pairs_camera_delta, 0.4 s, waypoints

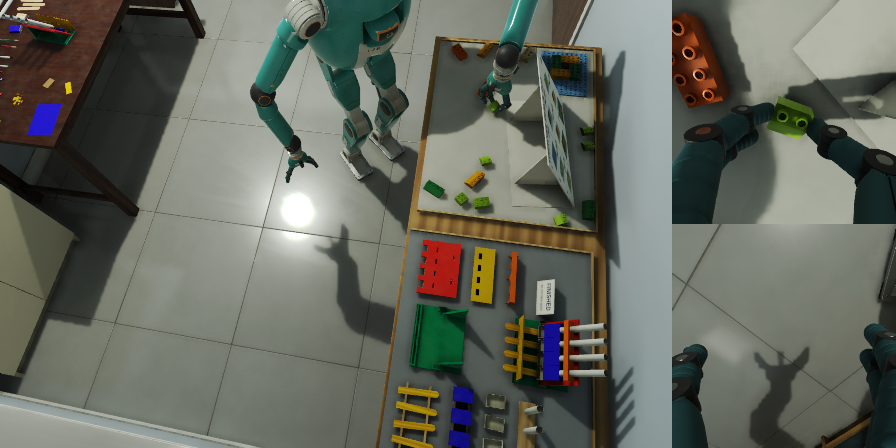R -157 -237 2283, 10 41 91, 84 -53 15, 126, tips 0 -75 146, 12 74 147, -12 74 147. L 554 -421 1757, 11 40 91, 62 69 -38, 31, tips 0 26 146, 12 -15 149, -12 -29 146. Base. Camera 2304, -10 -40 -91

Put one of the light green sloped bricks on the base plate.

R: position x=+0 y=+0 z=+0 index index_x=+0 index_y=+0 index_z=+0 middle middle_x=+0 middle_y=+0 middle_z=+0 | L: position x=-8 y=-28 z=-61 rotation rx=+0.0 ry=+0.0 rz=+0.0 grip=-15 thumb thumb_x=+0 thumb_y=-15 thumb_z=-4 index index_x=+0 index_y=+19 index_z=-8 middle middle_x=+0 middle_y=+0 middle_z=+0
